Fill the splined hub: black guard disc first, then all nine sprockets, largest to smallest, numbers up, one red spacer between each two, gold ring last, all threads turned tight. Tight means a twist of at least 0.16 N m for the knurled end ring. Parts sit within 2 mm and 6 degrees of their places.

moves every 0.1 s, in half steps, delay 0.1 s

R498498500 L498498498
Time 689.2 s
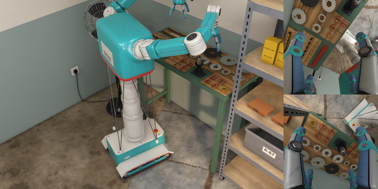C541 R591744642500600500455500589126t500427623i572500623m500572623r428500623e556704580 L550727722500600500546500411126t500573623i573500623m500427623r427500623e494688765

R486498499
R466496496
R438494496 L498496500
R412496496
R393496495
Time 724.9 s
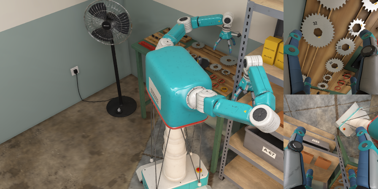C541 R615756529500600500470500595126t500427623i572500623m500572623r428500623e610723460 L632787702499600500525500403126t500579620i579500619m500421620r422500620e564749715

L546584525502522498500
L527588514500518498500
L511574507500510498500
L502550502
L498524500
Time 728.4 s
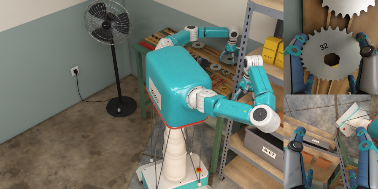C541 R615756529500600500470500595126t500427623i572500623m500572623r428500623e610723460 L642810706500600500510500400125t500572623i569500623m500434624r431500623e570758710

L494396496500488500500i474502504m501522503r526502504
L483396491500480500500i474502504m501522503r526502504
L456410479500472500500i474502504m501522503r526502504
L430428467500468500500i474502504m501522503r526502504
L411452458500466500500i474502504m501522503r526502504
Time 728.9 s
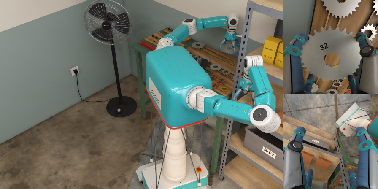C541 R615756529500600500469500595126t500427623i572500623m500572623r428500623e610723460 L634787702500600500529500404125t500572623i569500623m500434624r431500623e564747715

L405470454500464500500i474502504m501522503r526502504
L401484452500462500500i474503504m501522503r526503504
L401492452498460500500i473503504m501521503r526503504
L400496451498460500500i473503504m501521503r526503504
L400498451498460502500i474503504m501521503r526503504
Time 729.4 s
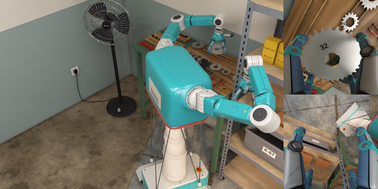C541 R615756529500600500469500595126t500427623i572500623m500572623r428500623e610723460 L608783690500600501560500420125t500572623i569500623m500434624r431500623e546745724

L405498454498462502500i474503504m501521503r526503504
L413498460498464500500i474503504m501521503r527503504
L430498467500468500500i474503504m501521503r527503504
L446498472498472500500i474504504m501521503r527504504
L460496479498478502500i474504504m501521503r527504504
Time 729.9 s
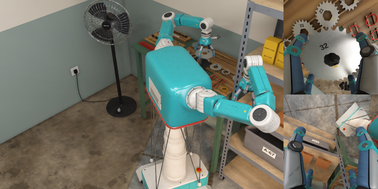C541 R615756529500600500470500595126t500427623i572500623m500572623r428500623e610723460 L588783681500600501581500441125t500572623i569500623m500434624r431500623e534741727

L469498486500486502500i474504504m501521503r527504504
L475502490500492500500i474504504m502521503r527504504
L479508489i474504504m502521503r527504504
L487514493i474504504m502521503r527504504
L494518496i474504504m502520503r527504504
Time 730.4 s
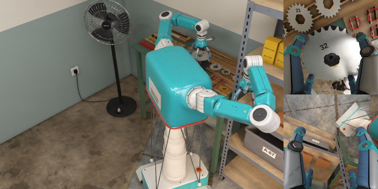C541 R615756529500600500469500595126t500427623i572500623m500572623r428500623e610723460 L581785677500600500586500449125t500572623i569500623m500434624r431500623e530739727

Li473504504m502520503r527504504
Lt501489503i473504504m502520503r527504504
L500498500i473504504m502520503r527504504
Li473504504m502520503r527504504
Li473504504m502520503r527504504
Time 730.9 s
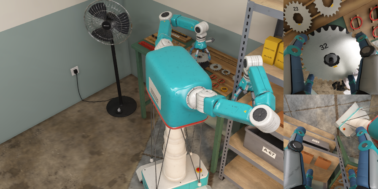C541 R615756529500600500470500595126t500427623i572500623m500572623r428500623e610723460 L581787677500600500586500449125t500572623i569500623m500433623r431500623e529740727

L496504500500502500500i473505504m502520503r527505504
L494510500t501489503i473505504m502520503r527505504
L494512500i473505504m502520503r527505504
L498512500i473505504m502520503r527505504
L498514500i473505504m502520503r527505504e498500500
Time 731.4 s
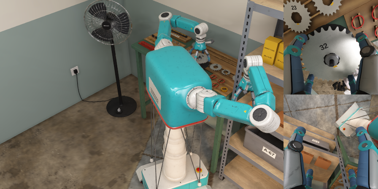C541 R615756529500600500470500595126t500427623i572500623m500572623r428500623e610723460 L580790677500600500586500448125t500572623i569500623m500433623r431500623e528741727

L498516500t501488503i473505504m502520503r527505504
L496526500t501488503i473505504m502519503r526505504
L496532500t501488503i473505504m502519503r526505504
L496526500t501488503i473505504m502519503r526505504
L496518498i473505504m502519503r526505504
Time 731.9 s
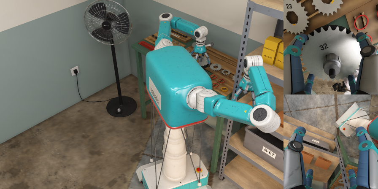C541 R615757529500600500470500595126t500427623i572500623m500572623r428500623e610723460 L581796677500600500586500448125t500572622i569500623m500433623r431500623e528743728

L496508500t501488504i473505504m502518503r526505504
Lt501488504i473505504m502518503r526505504
L496498500t501487504i473505504m502518503r526505504
Lt501487503i473505504m502518503r526505504
Lt501490503i480503504m502513503r519503504
Lt500497501i493501502m501504501r506501502
Lt500501500i501500500m500499500r499500500
L496498500t500502500i502500500m500498500r498500500
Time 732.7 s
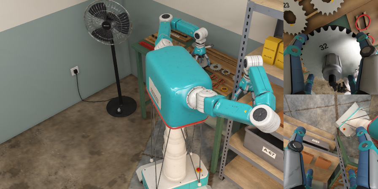C541 R615756529500600500470500595126t500427623i572500623m500572623r428500623e610723460 L581798677500600500586500448126t500573622i570500623m500433623r430500623e528744728

Lt500503499i503500500m500497500r497500500
Lt500503499i504500500m500496500r496500500
Lt500502499i504500499m500494499r496500499
Lt500500499i502500499
Lt500499500
Lm500499499
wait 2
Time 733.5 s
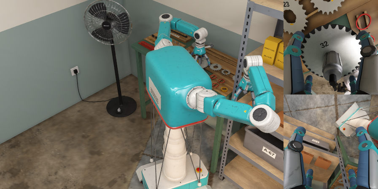C541 R615756529500600500470500595126t500427623i572500623m500572623r428500623e610723460 L580798677500600500586500448126t500576621i575500622m500425622r424500622e528744728

L500496498t500494502i496500501m500505501r505500501
L500486498t500486502i489500502m500511502r513500502
L500472500m500511501r511500501
L498454500500502500500t500489500i487500500m500513500r513500500
L502440498500504500500t500493500i488500500m500511500r511500500
L513438487500506500500t500495500i489500500m500512500r511500500
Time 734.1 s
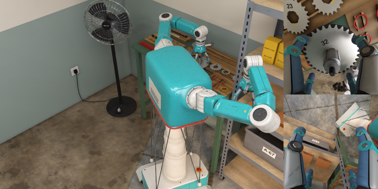C541 R615756529500600500470500595126t500427623i572500623m500572623r428500623e610723460 L580793677500600500585500448111t500562623i564500623m500437623r437500623e528742727

L526444474500508500500t500495500i488500500m500512500r512500500
L541466459500510500500t500496500i488500500m500512500r512500500
L555486448500510500500t500494500i488500500m500512500r512500500
L560496444500512500500t500493500i488500500m500512500r512500500
L560498444500512500500t500491500i488500500m500512500r512500500
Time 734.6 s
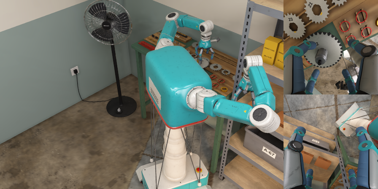C541 R615756529500600500470500595126t500427623i572500623m500572623r428500623e610723460 L589782669500600500581500441086t500554623i547500623m500454623r454500623e544742724

L558500444500512500500t500491500i489500500m500510500r510500500e582502462
L559502446500512498500t500491500i495500500m500505500r505500500e567486459
L557512448500514498500t500489500i495500500m500504500r504500500e563492460
L553526450500514500500i499500500m500501500r501500500e559508458
L543542457500512500500t500497499i491500498m500508498r508500498e550526463
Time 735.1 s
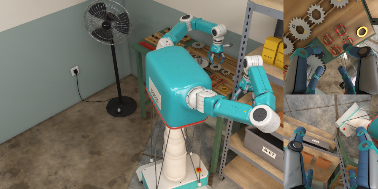C541 R615756529500600500470500595126t500427623i572500623m500572623r428500623e610723460 L605783655500600500573501432061t500540623i534500623m500466623r466500623e565743714

L534558466500512498500t500497500i499500500m500501500r501500500
L523570478500510498500t500496499i495500499m500505499r505500499
L515574485498510498500t500490498i490500497m500510497r511500497
L507568491500508500500t500499500i499500500m500501500r501500500
L502560496500506500500t500500501i504500501m500496501r496500501
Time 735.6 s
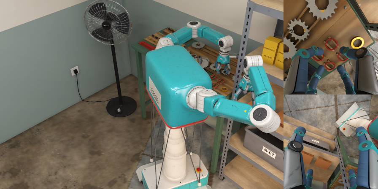C541 R615756529500600500469500595126t500427623i572500623m500572623r428500623e609723460 L614800647500600500566500425046t500532622i528500622m500472622r472500622e574752707

L500542500r492500502
L498528500i505500501m500495501
L498514500
hold
hold
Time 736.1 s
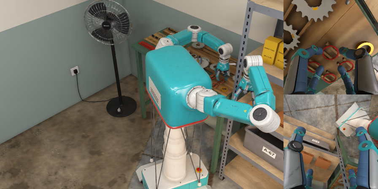C541 R615756529500600500470500595126t500427623i572500623m500572623r428500623e609723460 L614811646500600500564500423050t500532623i531500623m500469623r468500623e574758706

hold
L500510500
L502524502
L502528502
L502522500
